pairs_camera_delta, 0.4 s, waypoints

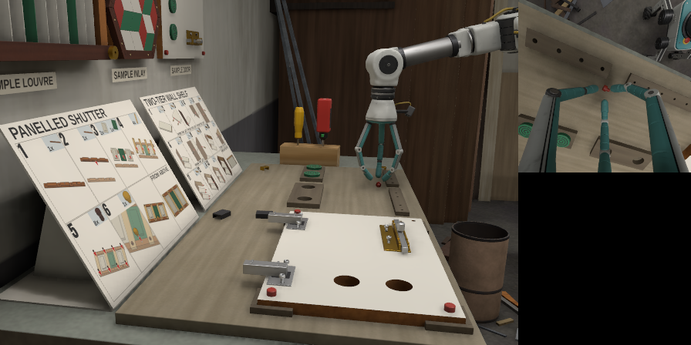R 317 8 1312, -1 97 23, -30 22 -93, 28, tips 0 -21 199, 18 10 200, -18 10 199. Base. Camera 360, 1 -97 -23

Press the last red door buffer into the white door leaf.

position x=+5 y=+10 z=+9 rotation rx=+0.0 ry=-0.3 rz=-0.2 thumb thumb_x=+0 thumb_y=+0 thumb_z=+0 index index_x=+0 index_y=+0 index_z=+0 middle middle_x=+0 middle_y=+0 middle_z=+0 | base forward=+0 left=+0 turn_left=+0.0
